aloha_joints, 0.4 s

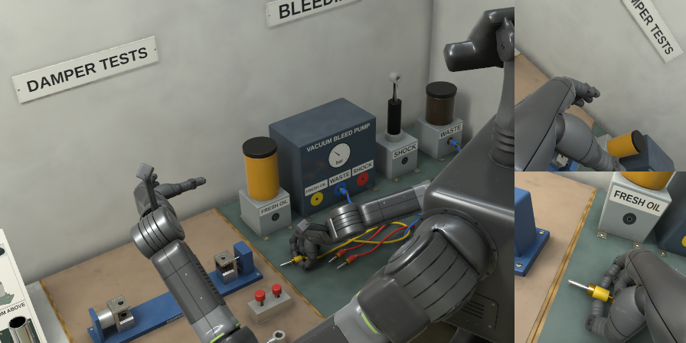R joints 32 30 -62 87 3 -58 100, 518 -144 -4, 20 30 -93, 87 -50 3, 8, tips 18 30 106, 18 61 107, 7 45 63, -10 43 56, -22 42 51. L joints 38 25 -9 95 68 -61 66, 589 142 387, 14 -97 -17, -96 -18 21, 96, tips 15 12 123, 21 -106 124, 4 -106 125, -13 -107 122, -28 -104 102. Torso joints 397. Base. Camera -274 889 1124, 55 -63 -54, -79 -61 -8
[0.669, 0.435, -0.154, 1.650, 1.181, -1.065, 1.143, 1.00, 0.015, 0.012, 0.123, 0.021, -0.106, 0.124, 0.004, -0.106, 0.125, -0.013, -0.107, 0.122, -0.028, -0.104, 0.102, 0.560, 0.531, -1.083, 1.517, 0.045, -1.016, 1.743, 0.08, 0.018, 0.030, 0.106, 0.018, 0.061, 0.107, 0.007, 0.045, 0.063, -0.010, 0.043, 0.056, -0.022, 0.042, 0.051, 0.397, 0.000, 0.000, 0.000]

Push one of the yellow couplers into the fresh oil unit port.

[0.669, 0.435, -0.154, 1.649, 1.182, -1.065, 1.143, 1.00, 0.015, 0.012, 0.123, 0.021, -0.106, 0.124, 0.004, -0.106, 0.125, -0.013, -0.107, 0.122, -0.028, -0.104, 0.102, 0.561, 0.530, -1.083, 1.517, 0.045, -1.016, 1.743, 0.04, 0.017, 0.034, 0.107, 0.018, 0.057, 0.108, 0.007, 0.044, 0.075, -0.010, 0.040, 0.066, -0.021, 0.039, 0.060, 0.397, 0.000, 0.000, 0.000]
